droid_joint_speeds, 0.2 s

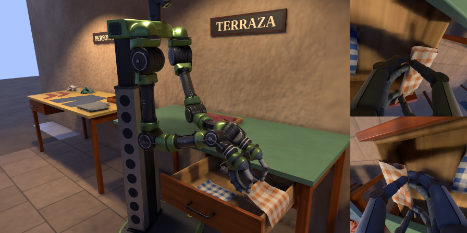R joints 12 -7 113 -15 -47 -159, 537 -342 792, 33 -10 -94, -83 44 -34, 0, tips 0 -11 146, 12 6 147, -12 5 147. L joints -49 28 68 -41 -47 -127, 583 -237 791, 32 -13 -94, 92 -19 34, 0, tips 0 12 145, 12 -5 146, -12 -5 147. Torso joints 557. Base. Camera 615 -1295 1355, -35 90 -26, 94 35 -4

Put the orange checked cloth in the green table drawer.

[-0.02, -0.12, -0.02, 0.01, 0.07, 0.02, 1.00, 0.000, 0.000, 0.000, 0.000, 0.000, 0.000, 0.000, 0.000, 0.000, -0.02, -0.11, 0.03, 0.03, 0.00, 0.02, 1.00, 0.000, 0.000, 0.000, 0.000, 0.000, 0.000, 0.000, 0.000, 0.000, 0.000, 0.000, 0.000, 0.00]
